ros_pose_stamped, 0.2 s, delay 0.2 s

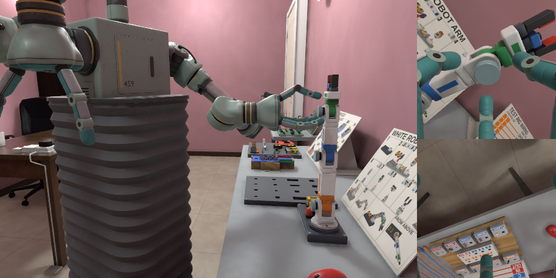R 329 -381 349, 0 0 -100, 49 87 0, 142, tips 0 -82 147, 71 41 147, -71 41 147. L 573 158 341, 91 42 2, -3 1 100, 63, tips 0 40 147, 34 -20 147, -34 -20 146. Base. Camera 763 -602 413, -56 81 -18, 82 57 -2
right_pose: {position: {x: 0.3291, y: -0.3810, z: 0.3489}, orientation: {x: -0.254, y: -0.967, z: -0.001, w: 0.002}}
right_gripper: {position: 0.1421}
right_thumb: {thumb_x: 0.0000, thumb_y: -0.0818, thumb_z: 0.1467}
right_index: {index_x: 0.0707, index_y: 0.0408, index_z: 0.1467}
right_middle: {middle_x: -0.0707, middle_y: 0.0408, middle_z: 0.1467}
left_pose: {position: {x: 0.5733, y: 0.1584, z: 0.3413}, orientation: {x: 0.371, y: 0.593, z: 0.598, w: 0.391}}
left_gripper: {position: 0.0630}
left_thumb: {thumb_x: 0.0000, thumb_y: 0.0397, thumb_z: 0.1467}
left_index: {index_x: 0.0343, index_y: -0.0197, index_z: 0.1465}
left_middle: {middle_x: -0.0338, middle_y: -0.0199, middle_z: 0.1465}
base: {forward: 0.0000, left: 0.0000, turn_left: 0.000}

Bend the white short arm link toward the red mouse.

right_pose: {position: {x: 0.3290, y: -0.3810, z: 0.3489}, orientation: {x: -0.254, y: -0.967, z: -0.001, w: 0.002}}
left_pose: {position: {x: 0.5655, y: 0.1539, z: 0.3349}, orientation: {x: 0.177, y: 0.677, z: 0.460, w: 0.546}}
left_gripper: {position: 0.0637}
left_thumb: {thumb_x: 0.0000, thumb_y: 0.0398, thumb_z: 0.1464}
left_index: {index_x: 0.0346, index_y: -0.0201, index_z: 0.1465}
left_middle: {middle_x: -0.0342, middle_y: -0.0203, middle_z: 0.1465}
